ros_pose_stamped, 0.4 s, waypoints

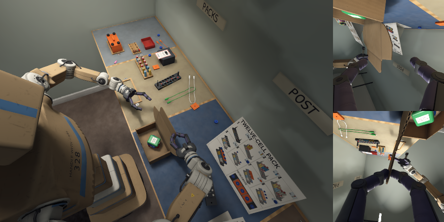R 519 -84 1094, 4 91 -42, -100 0 -9, 0, tips 0 -5 146, 0 8 146. L 463 206 1009, 52 -85 -13, 82 53 -20, 83, tips 0 50 146, 0 -50 147. Base. Camera 319 -335 1869, 24 44 -86, 90 -44 3
right_pose: {position: {x: 0.5192, y: -0.0843, z: 1.0938}, orientation: {x: -0.614, y: 0.577, z: 0.352, w: 0.406}}
right_gripper: {position: 0.0000}
right_thumb: {thumb_x: 0.0000, thumb_y: -0.0051, thumb_z: 0.1455}
right_index: {index_x: 0.0000, index_y: 0.0084, index_z: 0.1459}
left_pose: {position: {x: 0.4634, y: 0.2063, z: 1.0086}, orientation: {x: 0.299, y: 0.691, z: -0.380, w: 0.537}}
left_gripper: {position: 0.0833}
left_thumb: {thumb_x: 0.0000, thumb_y: 0.0504, thumb_z: 0.1459}
left_index: {index_x: 0.0000, index_y: -0.0495, index_z: 0.1468}
base: {forward: 0.0000, left: 0.0000, turn_left: 0.000}

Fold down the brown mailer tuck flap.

right_pose: {position: {x: 0.5090, y: -0.0845, z: 1.0943}, orientation: {x: -0.673, y: 0.489, z: 0.227, w: 0.507}}
right_thumb: {thumb_x: 0.0000, thumb_y: 0.0153, thumb_z: 0.1336}
right_index: {index_x: 0.0000, index_y: -0.0205, index_z: 0.1280}
left_pose: {position: {x: 0.4632, y: 0.2060, z: 1.0086}, orientation: {x: 0.298, y: 0.691, z: -0.380, w: 0.537}}
left_thumb: {thumb_x: 0.0000, thumb_y: 0.0505, thumb_z: 0.1459}
left_index: {index_x: 0.0000, index_y: -0.0496, index_z: 0.1467}
base: {forward: 0.0001, left: -0.0002, turn_left: 0.000}
